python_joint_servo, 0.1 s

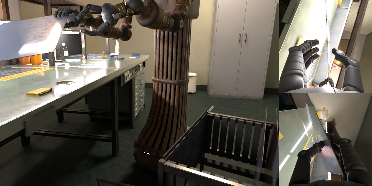R joints 11 -2 97 42 -24 -39, 728 -161 1140, 96 28 -1, 2 -4 100, 0, tips 0 -10 144, 23 3 146, 0 4 145, -23 4 145. L joints 30 -4 74 39 -46 141, 802 86 1095, 80 -50 -34, 33 -11 94, 35, tips 0 27 145, 23 -26 146, 0 -26 146, -23 -26 146. Torso joints 902. Camera 1410 791 1045, -79 -56 -24, -58 81 1
right.servo_j([0.188, -0.032, 1.691, 0.729, -0.422, -0.675])
right.gripper.move(0.000)
right.move_thumb(0.000, -0.010, 0.144)
right.move_index(0.023, 0.003, 0.146)
right.move_middle(0.000, 0.004, 0.145)
right.move_ring(-0.023, 0.004, 0.145)
left.servo_j([0.527, -0.072, 1.294, 0.675, -0.797, 2.457])
left.gripper.move(0.035)
left.move_thumb(0.000, 0.027, 0.145)
left.move_index(0.023, -0.026, 0.146)
left.move_middle(0.000, -0.026, 0.146)
left.move_ring(-0.023, -0.026, 0.146)
torso.move(0.902)

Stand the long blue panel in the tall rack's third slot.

right.servo_j([0.272, -0.049, 1.587, 0.866, -0.405, -0.818])
right.move_thumb(0.000, 0.017, 0.129)
right.move_index(0.023, -0.008, 0.140)
right.move_middle(0.000, -0.006, 0.141)
right.move_ring(-0.023, -0.007, 0.139)
left.servo_j([0.532, -0.115, 1.286, 0.612, -0.719, 2.597])
